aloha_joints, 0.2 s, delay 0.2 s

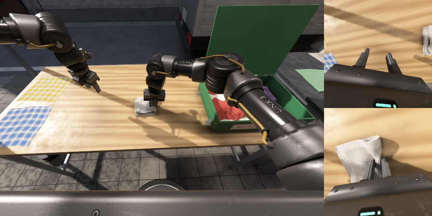R joints 87 -6 -100 64 -70 -3 156, 581 53 822, 13 14 -98, 7 -99 -13, 20. L joints 117 38 -125 98 -67 5 -56, 586 352 952, 20 9 -97, -37 -91 -16, 49. Torso joints 686. Base. Head 0 52. Camera 125 0 1375, 62 0 -79, 0 -100 0
[2.035, 0.668, -2.181, 1.715, -1.177, 0.091, -0.974, 0.44, 1.512, -0.103, -1.752, 1.117, -1.216, -0.050, 2.730, 0.18, 0.686, 0.000, 0.000, 0.000, 0.000, 0.908]

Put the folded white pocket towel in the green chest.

[2.035, 0.667, -2.181, 1.711, -1.177, 0.092, -0.976, 0.44, 1.509, -0.137, -1.759, 1.075, -1.217, -0.044, 2.717, 0.06, 0.686, 0.000, 0.000, 0.000, -0.001, 0.908]
